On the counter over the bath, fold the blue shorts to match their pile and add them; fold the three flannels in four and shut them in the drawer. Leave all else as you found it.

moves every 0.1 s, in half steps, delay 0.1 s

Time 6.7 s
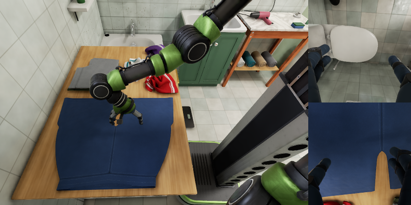C552 R474657346499600500400499503108t500437646i512562647m488562647e536575376 L503657198494600494600506500108t500563646i512438647m488438647e555587255

Rt500511500i500489500m500489500 Lt500489500i500511500m500511500
Rt500512500i500488500m500488500 Lt500489500i500511500m500511500
Rt500511500i500489500m500489500 Lt500489500i500511500m500511500
Rt500511500i500489500m500489500 Lt500489500i500511500m500511500
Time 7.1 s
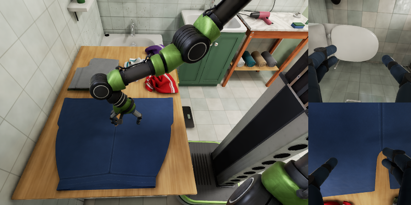C552 R474657346499600500400499503080t500451646i512548647m488548647e535575376 L502657198494600494600507500081t500550646i512452647m488452647e555587256

Rt500511500i500488500m500488500 Lt500489500i500511500m500511500
Rt500512500i500488500m500488500 L505494504t500489500i500512500m500512500
Rt500503500i500498500m500498500 L505494504t500499500i500501500m500501500
Rt500512498i500491499m500491499 Lt500492498i500506499m500506499
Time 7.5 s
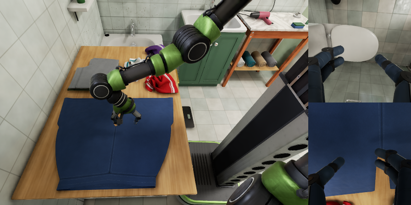C552 R474657346499600500400499503053t500464646i512535647m488535647e536575376 L503657199494600494600507500055t500537646i512465647m488465647e555588256

Rt500503499i500497499m500497499 Lt500495500i500505500m500505500
Rt500511497i500491498m500491498 Lt500491499i500507499m500507499
Rt500500501i500499500m500499500 Lt500484496i500513497m500513497
Rt500498501 Lt500496499i500504499m500504499
